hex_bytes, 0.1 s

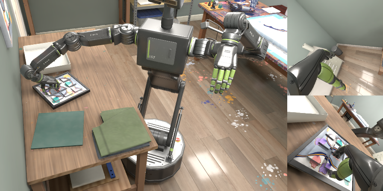R -508 1040 1230, 1 100 0, 71 -1 70, 48, tips 15 14 124, 24 78 126, 6 77 125, -10 42 58, -21 41 52. L 304 577 785, 0 100 0, 30 0 95, 96, tips 15 12 123, 21 -106 124, 4 -106 125, -13 -107 122, -28 -104 102. Base. Camera 1871, 4 65 76, 100 -6 0

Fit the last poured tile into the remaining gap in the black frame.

800800800800800800A5D7FF7CD80A80481880480380E7FC800800800800800800800800800800800800000800800800800800800800800800800800800800800800800800800
